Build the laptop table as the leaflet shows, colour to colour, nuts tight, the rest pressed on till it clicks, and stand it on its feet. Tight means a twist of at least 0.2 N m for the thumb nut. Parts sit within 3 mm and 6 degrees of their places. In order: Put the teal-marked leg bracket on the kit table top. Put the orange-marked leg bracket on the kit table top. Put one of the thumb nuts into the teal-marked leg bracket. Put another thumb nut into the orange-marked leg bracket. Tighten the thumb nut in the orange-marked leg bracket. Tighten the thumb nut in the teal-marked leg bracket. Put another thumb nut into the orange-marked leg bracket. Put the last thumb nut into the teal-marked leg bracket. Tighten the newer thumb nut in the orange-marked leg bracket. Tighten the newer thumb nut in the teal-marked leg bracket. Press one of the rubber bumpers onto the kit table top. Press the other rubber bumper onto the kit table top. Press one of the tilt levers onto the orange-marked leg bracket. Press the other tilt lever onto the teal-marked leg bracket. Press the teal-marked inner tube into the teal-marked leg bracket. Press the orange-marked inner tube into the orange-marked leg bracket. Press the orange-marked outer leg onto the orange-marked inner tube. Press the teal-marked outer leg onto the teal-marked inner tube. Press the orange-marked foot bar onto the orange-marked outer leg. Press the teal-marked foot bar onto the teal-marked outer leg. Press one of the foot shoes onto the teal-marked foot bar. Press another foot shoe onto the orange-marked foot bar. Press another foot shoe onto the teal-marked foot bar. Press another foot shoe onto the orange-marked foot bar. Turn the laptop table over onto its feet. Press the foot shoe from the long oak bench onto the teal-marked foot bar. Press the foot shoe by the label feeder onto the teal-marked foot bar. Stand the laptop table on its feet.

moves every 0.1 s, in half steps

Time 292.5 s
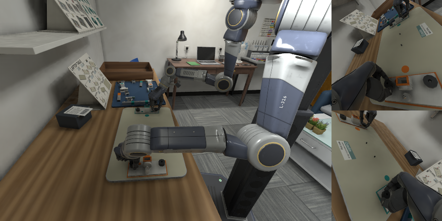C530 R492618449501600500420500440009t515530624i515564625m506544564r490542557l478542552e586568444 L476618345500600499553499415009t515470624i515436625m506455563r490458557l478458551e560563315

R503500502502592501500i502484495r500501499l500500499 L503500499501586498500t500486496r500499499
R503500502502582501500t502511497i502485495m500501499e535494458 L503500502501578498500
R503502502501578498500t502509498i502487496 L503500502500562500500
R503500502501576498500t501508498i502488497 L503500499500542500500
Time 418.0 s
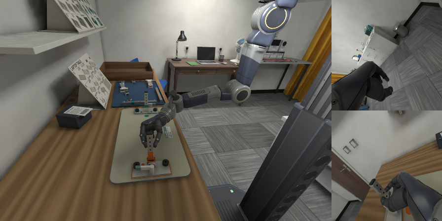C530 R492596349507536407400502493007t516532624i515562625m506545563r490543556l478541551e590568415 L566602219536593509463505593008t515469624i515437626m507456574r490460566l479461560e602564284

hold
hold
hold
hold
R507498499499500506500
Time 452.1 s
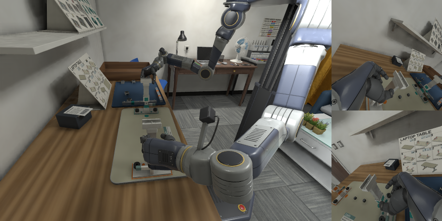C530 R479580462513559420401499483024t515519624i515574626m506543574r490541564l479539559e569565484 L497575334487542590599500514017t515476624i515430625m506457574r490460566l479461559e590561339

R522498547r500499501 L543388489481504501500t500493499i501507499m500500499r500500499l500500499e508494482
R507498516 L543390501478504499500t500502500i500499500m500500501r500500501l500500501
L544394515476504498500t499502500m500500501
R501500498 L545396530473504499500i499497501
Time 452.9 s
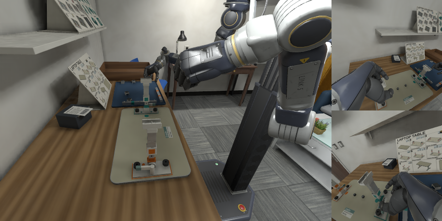C530 R483579471514559420402499482024t515519624i515574626m506543574r490540566l479539559e569565485 L517532347493576564600503508016t515475624i515431626m506457575r490460566l478461559e589557332

L527494613469506499500e486498504
L519516614471506498500
L513534612475506500500
L509548608475504500500
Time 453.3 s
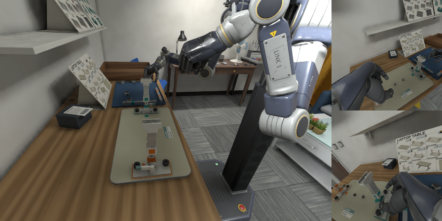C530 R483580471514559420402499483024t515519624i515574626m506543574r490540566l479539559e569565485 L522535372496589545600503503016t515475624i515432626m506457575r490460566l478461559e586558335

L504556600478504499500
L500556587482504499500
L501536551488502500500
hold
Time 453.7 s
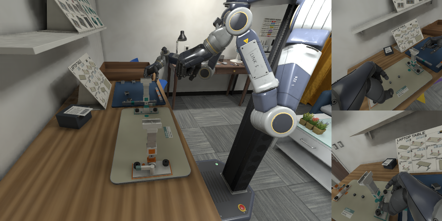C530 R483580471514559420402499483024t515519624i515574626m506543574r490540566l479539559e569565485 L522546389498594533600502500016t515475624i515432626m506457575r490460566l478461559e586562343

hold
hold
hold
hold
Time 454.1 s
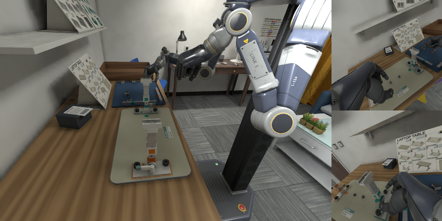C530 R483580471514559420402499483024t515519624i515574626m506543574r490540566l479539559e569565485 L522546389497595532600503500016t515475624i515432626m506457575r490460566l478461559e586562343

B500498501
B499492503
L502500501 B498484506
B497475509
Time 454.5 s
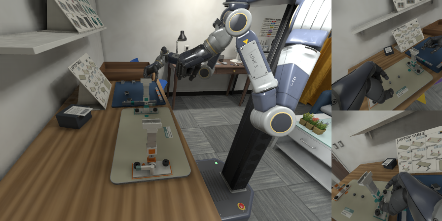C530 R482579472514559421402499482024t515519624i515574626m506543574r490540566l479539559e569565488 L522547391497594533600503501016t515475624i515432626m506457575r490460566l478461559e586562347

B496467512
B495460515
B495454518
B494448520
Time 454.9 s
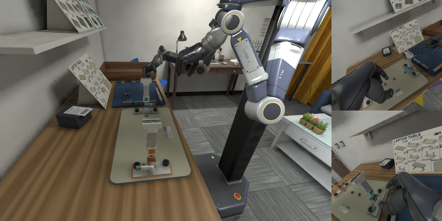C530 R479579484518559421403499477024t515519624i515574626m506543574r490540566l479539559e564565503 L522547405496595532600503505016t515475624i515432626m506457575r490460566l478461559e589562363

B494444521
B494441522
B493438523
B493437524
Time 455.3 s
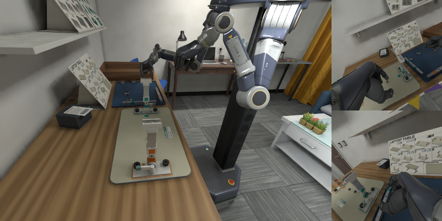C530 R473580501523559423404499470024t515519624i515574626m506543574r490540566l479539559e557565526 L522547425493595532599503512016t515475624i515432626m506457575r490460566l478461559e591562388

B493438524
B493439523
B494441522
B494445521
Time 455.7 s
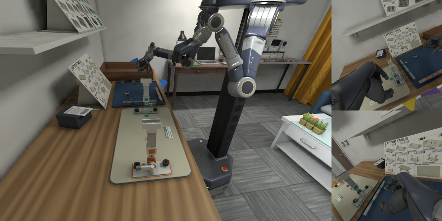C530 R465580518529559424407499464024t515519624i515574626m506543574r490540566l479539559e547565549 L519546446491595531598503520016t515475624i515432626m506457575r490460566l478461559e591562414

B494450519
B495456516
B496463514
B497470512
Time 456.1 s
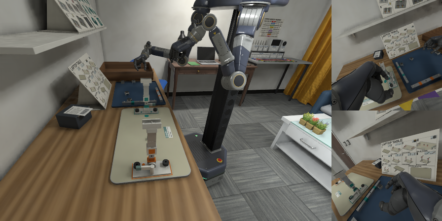C530 R459580530533558426409499459024t515519624i515574626m506543574r490540566l479539559e539565565 L517546460490595530597503524016t515475624i515432626m506457575r490460566l478461559e590562432

B497477509
B498485505
hold
hold
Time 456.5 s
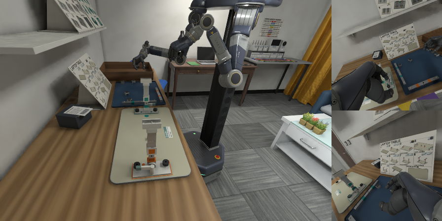C530 R456580535534558426410499457024t515519624i515574626m506543574r490540566l479539559e536565571 L515546467489595530596503527016t515475624i515432626m506457575r490460566l478461559e590562439

hold
hold
hold
hold
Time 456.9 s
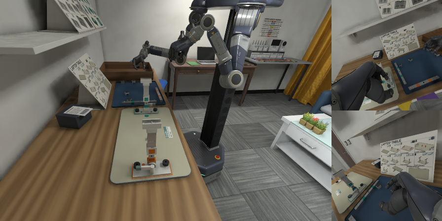C530 R456579534534559427410499457024t515519624i515574626m506543574r490540566l479539559e536565571 L516547465489595531596503526016t515475624i515432626m506457575r490460566l478461559e590562439

L488536539492502498500
L474574572484502496500
L468588583482502495500
L467592580482504495500
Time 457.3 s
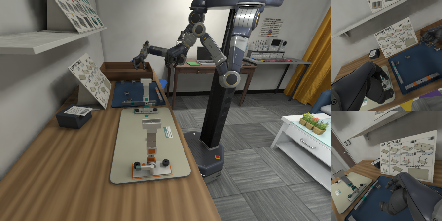C530 R456580534534559427410499457024t515519624i515574626m506543574r490540566l479539559e536565571 L511560478493597522597502525016t515475624i515432626m506457575r490460566l478461559e590564446

L468596574482504495500e492504518
L468600567483502497500e483500509
L468602562486502497500
L465604559486502497500
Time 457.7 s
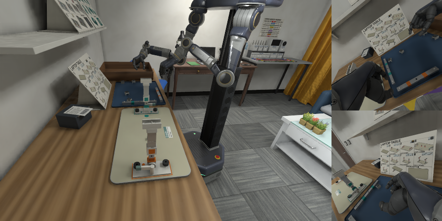C530 R456580534534559427410499457024t515519624i515574626m506543574r490540566l479539559e536565571 L503582493497600509597501522016t515475624i515432626m506457575r490460566l478461559e586564448

R503498499 L465606556488502498500
L468606549488502498500
L478592531491502500500e467490509
L490572515e485496506
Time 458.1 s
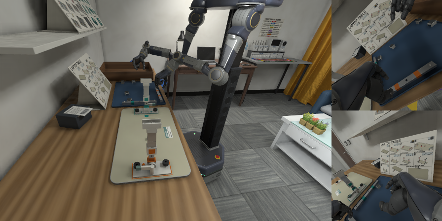C530 R456580534534559427410499457024t515519624i515574626m506543574r490540566l479539559e536565571 L496602502500600500598500521016t515475624i515432626m506457575r490460566l478461559e577562451

L497540505499500502500
L502512501
L503500499
hold
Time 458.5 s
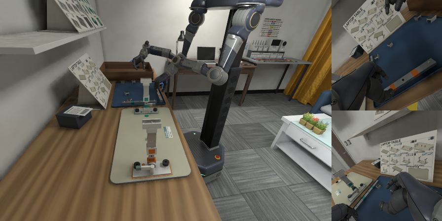C530 R456580534534559427410499457024t515519624i515574626m506543574r490540566l479539559e536565571 L495610503500600499598501521016t515475624i515432626m506457575r490460566l478461559e576562451

hold
hold
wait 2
L502498497
hold
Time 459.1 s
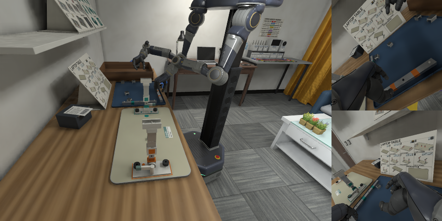C530 R456580534534559427410499457024t515519624i515574626m506543574r490540566l479539559e536565571 L495610503499600499598501521016t515475624i515432626m506457575r490460566l478461559e577562451

hold
hold
L503514499
L503528499
L504528500
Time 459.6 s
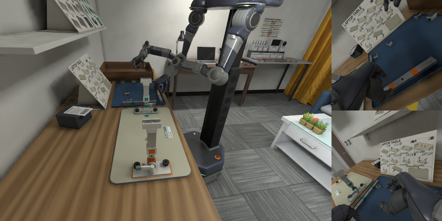C530 R456580534534559427410499457024t515519624i515574626m506543574r490540566l479539559e536565571 L495613503500600499598501521016t515475624i515432626m506457575r490460566l478461559e577563452

L504524500
L503524499
L501520498
L497510498
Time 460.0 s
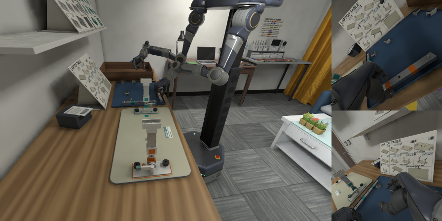C530 R456580534534559427410499457024t515519624i515574626m506543574r490540566l479539559e536565571 L495619503500600499598501521016t515475624i515432626m506457575r490460566l478461559e578563452

L495504497
L497502498
Lt500497501i500506500
L503500499t500496501
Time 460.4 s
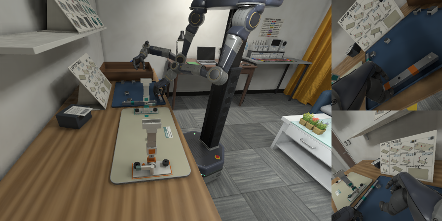C530 R456580534534559427410499457024t515519624i515574626m506543574r490540566l479539559e536565571 L494619503500600500598501521015t515475624i515433626m506457575r490460566l478461559e577563452

Lt500495500i500507499
Lt500494500i500507500
Lt500494500
Lt501494498i501505498
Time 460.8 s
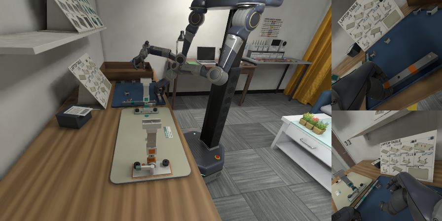C530 R456580534534559427410499457024t515519624i515574626m506543574r490540566l479539559e536565571 L494619503499600500598501521007t515470625i515439627m506457575r490460566l478461559e577563452

Lt502482494i503517493m500500497r500500498l501500498
Lt503471488i505527487r500500497
R503498495501498503500t500504500i500495500 L501494498t504469486i506530485m500500497r500500497l501500497
R502494471509484517500t500505500i500494500 L503470499t504468486i506531484m500500497r500500497
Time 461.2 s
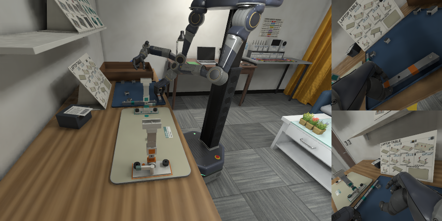C530 R456580534534559427410499457023t515520624i515574626m506543574r490540566l479539559e536565571 L494619503499600500598501521004t515468624i516440625m506457572r490460563l479461557e577563452

R502492444517470532500t500505500 L504444497m500500497r500500497l501500498
R499498431519466540500t500504499i500495499 L507434488m500500497r500500497l500500498
R500506429521466541500t501511498i501488497m500501498r500501498l500501498 L513432473m500500497r500500497l500500498e510498483
R500514429521466541500t500501500i500499500m500501500r500500501l500501501 L524434449501500498500
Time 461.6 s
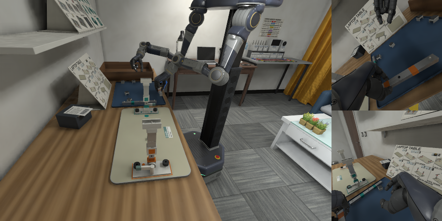C530 R456580521531577445426483434011t515528623i515565625m506543573r490540565l479539559e532564570 L495606500499600500598501521004t515468624i516440625m506456568r490460560l479461554e578563450

R503520429521466541500t500498501i500503501r500500501 L533436429m500500497r500499498l500499498
R503524429519466540500 L539438421
R503528429519466540500m500500501 L540436419500500500500m500500497r500499498l500499498
R503534429520466538500t500499500 L538436418e557510513
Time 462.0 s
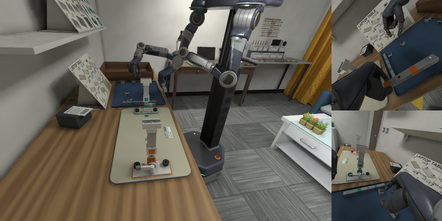C530 R455587506517592465454476415014t515526624i516568626m506544574r490540566l478539560e528563567 L503591483499600500598500521005t515468624i516440625m506456565r490459558l479460552e593566451

R503536429520466538500 L537438420e543506513
R503538429521466541500 L536440422m500499499r499499499l500499499e529504509
R502538430521466541500 L534446430e518502501
R504536431519464540500 L522468457
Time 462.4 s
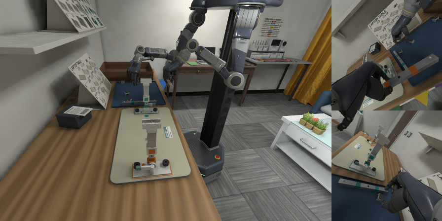C530 R454596490495598483486482403015t515526624i516568626m506544574r490540566l478540560e523561563 L510578466499600500598501521005t515468624i516440625m507455563r490459556l478459551e601567453

R505534434519464540500 L508490486r500498500
R505534437519466540500
R502532442518468537500
R503540461511478525500
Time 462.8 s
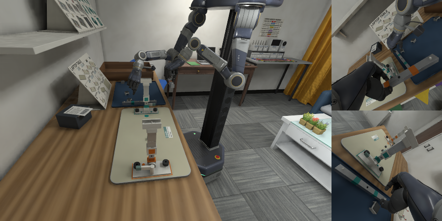C530 R454604476469595492516497401015t515526624i516568626m506544574r490540566l478540560e519558558 L511577464500600500598500521005t515468624i516440625m507455563r490457556l478458551e601567453

R504544484504490514500
R504528497
hold
hold
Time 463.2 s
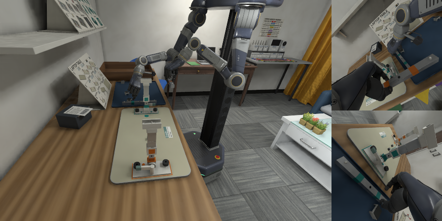C530 R453610474463593493521500402015t515526624i516568626m506544574r490540566l478540560e519558556 L511577464500600500598500521005t515468624i516440625m507455563r490457556l478458551e601567453

hold
hold
hold
R503498499
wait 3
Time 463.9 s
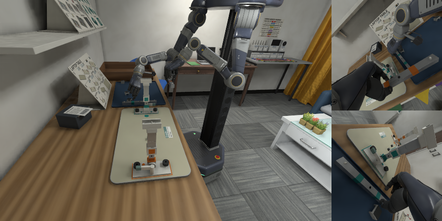C530 R454610473463593493520500402015t515526624i516568626m506544574r490540566l478540560e519558556 L511577464500600500598500521005t515468624i516440625m507455563r490457556l478458551e601567453

R502512501
R504526500
R504532500
R503530502
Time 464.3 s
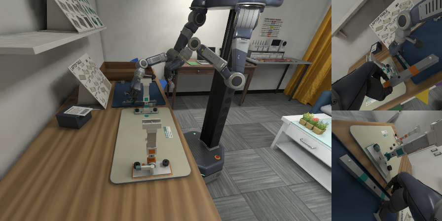C530 R454616473464593493520500402015t515526624i516568626m506544574r490540566l478540560e519558555 L511577464500600500598500521005t515468624i516440625m507455563r490457556l478458551e601567453

R502524501
R502520501t500504500i500496500
R502510501t500505500i500495500
Rt500505500i500494500
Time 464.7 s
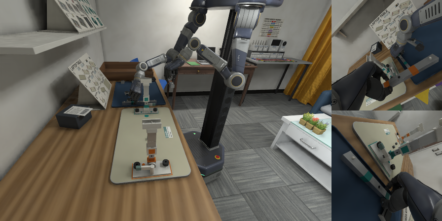C530 R454620473464593493520500402009t515529624i516564626m506544574r490540566l478540560e519558555 L511577464500600500598500521005t515468624i516440625m507455563r490457556l478458551e601567453

R502498501t500504500i500494500
Rt500504500i500494500
Rt501505499i501493498
Rt502517494i503482493m500500497r500500497l500500498
Rt503529488i505473487l501500497
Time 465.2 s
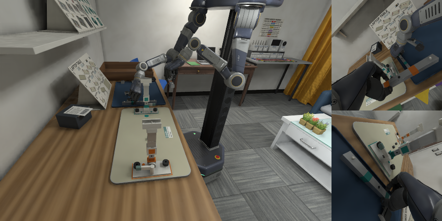C530 R454620473463593492520500402006t515531625i516560626m506544574r490540566l478540559e519558555 L511577464500600500598500521005t515468624i516440625m507455563r490457556l478458551e601567453

R502494501t503532486i505471485m500500497r500500497 L503494495500498500500
R502468501t503532486i506470485m500500497r500500497l501501497 L501464462499484502500
R503440499m500500497r500500497 L497432423498470503500
R504424497m500500497r500500497l500500498 L496424404498462503500
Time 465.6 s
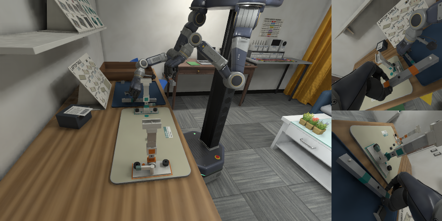C530 R454613473463593492520500402004t514532624i516559625m506544570r490540561l479540555e519558556 L511569455499600499595502532005t515468624i516440625m507455563r490457556l478458551e596565445

R504416493t505532486m500500497r500500497l500500498 L496428400498460503500
R507404488498500499500e478488502 L495436394496460503500e460464437
R510394483497500498500m500500497r500501497l500501498e473484499 L494444391496460503500e466464442
R513392480497502498500 L495452390495458504500e474468451
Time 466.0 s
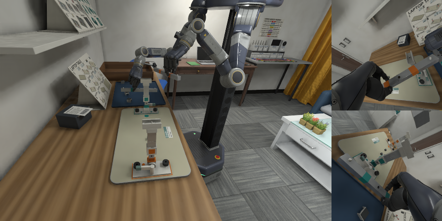C530 R455592471464593491520499402004t515532624i516559625m506544566r490540558l479541553e516556557 L509555431497600497580505560005t515468624i516440625m507455563r490457556l478458551e587557431

R516390475497502498500m500500497l500501498 L495460385495458504500t505470487e479468459
R516392470495500497500 L495470381495458504500e484470463
R518396464496500495500m500501498r500501499 L495478381495456504500e484472466
R524402456494502494500 L493486380495456504500e484472471
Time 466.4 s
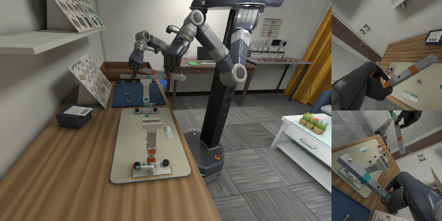C530 R459568464466593488519495402005t515532624i516559625m506545563r490541557l478542551e509551552 L507548405496600493556508583005t515468624i516440625m507455563r490457556l478458551e583551423

R530412446491504495500 L492494379495456504500e484472475
R539446430489504496500r499502499 L493502380495456504500e483472477
R543482423487502495500 L495508381495456504500e480472478
R529520448491502495500 L494518382495456504500e477470480
